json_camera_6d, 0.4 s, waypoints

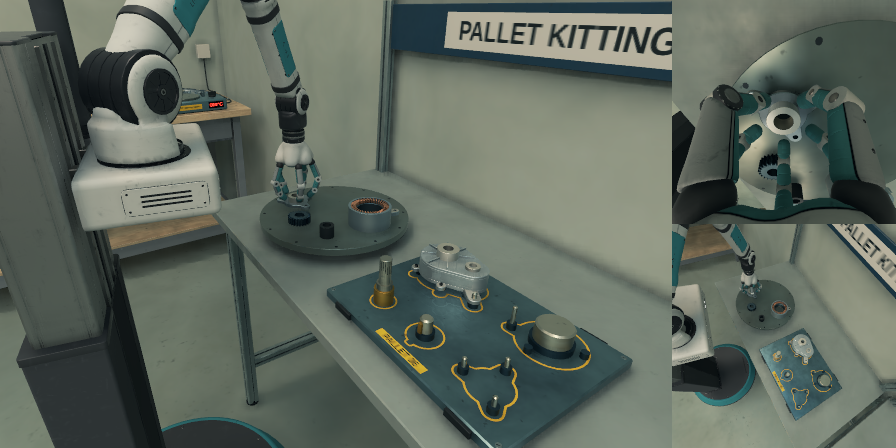R -113 -89 1225, 0 90 44, 80 26 -53, 59, tips 0 -38 146, 36 -12 146, 22 30 146, -22 30 146, -36 -12 146. Base. Camera 497, 0 -90 -44
{"arm": {"position": [-0.113, -0.089, 1.225], "rotation": [0.594, -0.355, 0.722, 0.804, 0.263, -0.533], "gripper": 0.059, "thumb": [0.000, -0.038, 0.146], "index": [0.036, -0.012, 0.146], "middle": [0.022, 0.030, 0.146], "ring": [-0.022, 0.030, 0.146], "little": [-0.036, -0.012, 0.146]}, "base": [0.000, 0.000, 0.000]}

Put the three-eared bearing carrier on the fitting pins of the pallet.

{"arm": {"position": [-0.113, -0.081, 1.228], "rotation": [0.594, -0.357, 0.721, 0.804, 0.263, -0.533], "gripper": 0.047, "thumb": [0.000, -0.031, 0.146], "index": [0.030, -0.010, 0.146], "middle": [0.017, 0.024, 0.146], "ring": [-0.020, 0.027, 0.146], "little": [-0.032, -0.010, 0.146]}, "base": [0.000, 0.000, 0.000]}
